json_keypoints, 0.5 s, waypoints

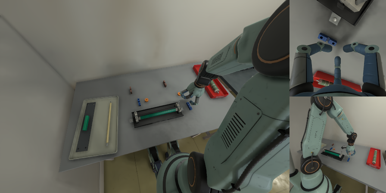R 316 -178 43, 0 1 -100, 100 -2 0, 31, tips 0 -24 133, 20 12 133, -20 11 133. Base. Head -14 56. Camera 51 193 591, 54 -14 -83, -24 -97 0
{"arm": {"points": [316.1, -178.8, 162.9, 290.8, -177.6, 42.8, 342.1, -178.4, 42.9], "thumb": [0.0, -24.1, 133.0], "index": [20.4, 11.6, 132.6], "middle": [-20.4, 11.5, 132.7]}, "base": [0.0, 0.0, 0.000], "head": [-0.245, 0.978]}

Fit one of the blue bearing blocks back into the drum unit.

{"arm": {"points": [315.8, -178.6, 162.5, 295.3, -177.9, 42.4, 337.5, -177.9, 42.6], "thumb": [0.0, -64.9, 145.3], "index": [2.2, 1.9, 137.2], "middle": [-2.1, 1.8, 137.3]}, "base": [0.5, -0.1, 0.000], "head": [-0.241, 0.967]}
